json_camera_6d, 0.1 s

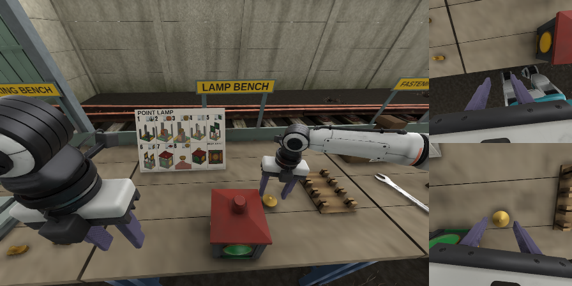R 219 191 541, 0 80 61, 99 10 -12, 70. L -187 199 291, 0 80 60, 100 -4 5, 54. Base. Head -9 37. Camera 543, 0 -80 -61
{"right": {"position": [0.219, 0.191, 0.541], "rotation": [0.157, -0.598, 0.786, 0.988, 0.097, -0.123], "gripper": 0.070}, "left": {"position": [-0.187, 0.199, 0.291], "rotation": [-0.062, -0.603, 0.796, 0.998, -0.036, 0.050], "gripper": 0.054}, "base": [0.000, 0.000, 0.000], "head": [-0.151, 0.651]}

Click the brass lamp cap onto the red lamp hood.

{"right": {"position": [0.219, 0.193, 0.542], "rotation": [0.157, -0.598, 0.786, 0.988, 0.097, -0.124], "gripper": 0.070}, "left": {"position": [-0.187, 0.199, 0.291], "rotation": [-0.061, -0.602, 0.796, 0.998, -0.033, 0.052], "gripper": 0.054}, "base": [0.000, 0.000, 0.000], "head": [-0.152, 0.651]}
